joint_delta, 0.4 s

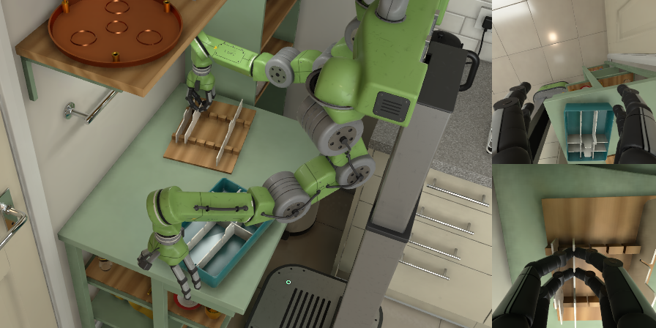R joints 11 28 22 36 147 104 -50, 605 -302 820, 0 0 -100, -99 -11 0, 0, tips 18 -6 145, 18 6 145, -18 6 146, -18 -6 146. L joints 45 -28 82 59 120 148 -121, 346 462 972, 0 -1 -100, 97 -26 0, 126, tips 18 74 147, 18 -74 147, -18 -74 147, -18 74 147. Torso joints 771. Base. Camera -60 1252 2269, 21 -67 -71, -93 -37 8

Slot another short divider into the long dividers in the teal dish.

R500466570526458587458500t500528481i500461470m500461469r500540469
